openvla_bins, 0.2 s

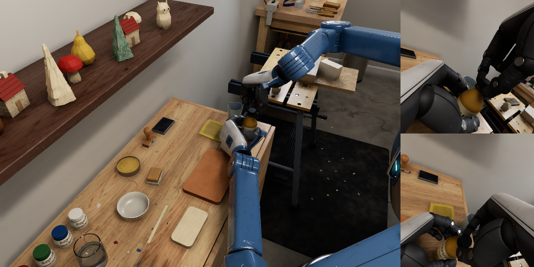R 191 -83 1138, -1 75 66, -56 -56 62, 12, tips 21 43 176, 22 91 178, 9 62 104, -14 57 93, -30 56 84. L 193 -28 1191, 59 -21 78, 74 52 -43, 43, tips 21 -36 176, 30 -99 178, 7 -101 178, -17 -99 172, -40 -98 155. Camera 835, 0 -75 -66

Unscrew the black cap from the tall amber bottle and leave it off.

128 128 128 128 117 118 0 128 132 127 129 124 127 128 128 126 128 128 126 128 129 126 128 128 128 128 128 128 51 128 128 128 128 128 128 128 128 128 128 128 128 128 128 128
